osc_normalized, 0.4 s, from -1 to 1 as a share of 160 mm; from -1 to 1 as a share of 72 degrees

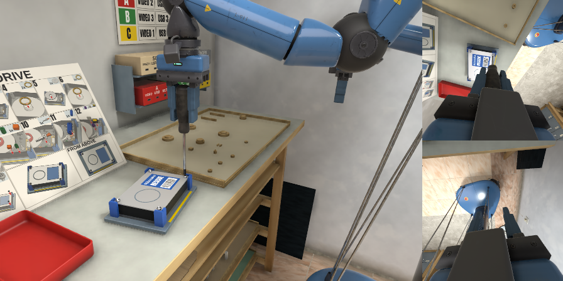R 222 -225 150, 1 0 -100, -5 -100 0, 45. L 553 287 187, 0 0 -100, -100 -3 0, 30. Base. Camera 300 830 360, 31 -88 -36, -94 -34 2

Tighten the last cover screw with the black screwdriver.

[0.000, 0.000, 0.000, 0.000, 0.000, 0.000, 0.03, 0.002, 0.001, 0.001, 0.001, -0.001, 0.700, 1.00, 0.000, 0.000, 0.000]
